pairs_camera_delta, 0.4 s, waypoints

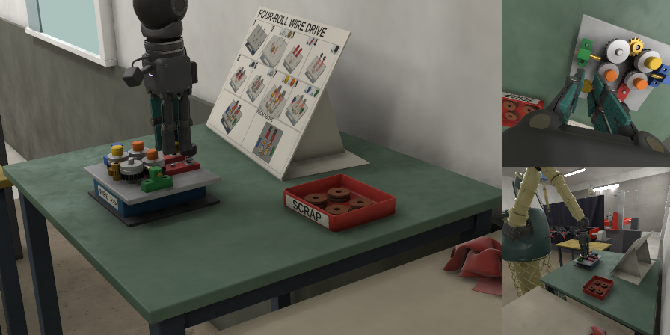R -133 -47 1327, 5 94 34, -51 -26 82, 17. Base. Camera 1379, -5 -94 -34

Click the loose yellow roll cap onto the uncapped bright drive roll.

position x=-70 y=-15 z=-7 rotation rx=-0.2 ry=-0.6 rz=-0.1 grip=-3 | base forward=+1 left=+0 turn_left=+0.0
